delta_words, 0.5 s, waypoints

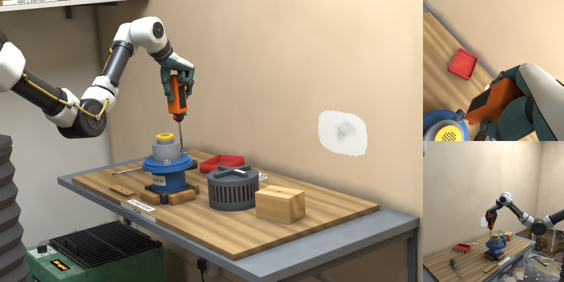R -121 333 1975, 0 100 2, 65 -2 76, 35, tips 14 21 124, 24 71 125, 6 72 125, -10 43 56, -22 42 51. Base. Camera 640, -2 23 97, 100 7 0

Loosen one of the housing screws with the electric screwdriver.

R left 1 up 6 tipnear 1 close 15t504541484i497479494m499480492r500500500l500500500 B500500500
